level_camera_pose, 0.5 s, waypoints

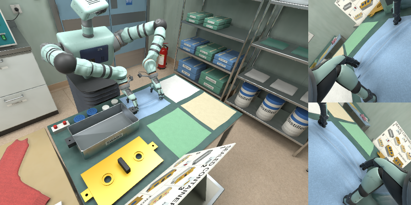R -91 663 738, 2 100 -2, 64 -3 -77, 81, tips 13 -9 102, 18 89 104, 3 90 105. L 55 662 858, 2 100 -2, -64 2 77, 81, tips 13 10 103, 18 -89 104, 3 -90 105. Base. Camera 1517, 4 65 76, 100 -6 0
R477666434502600498564497423081t500500500i500500500m500500500 L514666465502600498436502577081t500500500i500500500m500500500 B500500500

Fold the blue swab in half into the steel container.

R477666434501600499564499423058t499510503i500485501m500486501 L514666465501600499437501577057t499489502i499519502m500513500
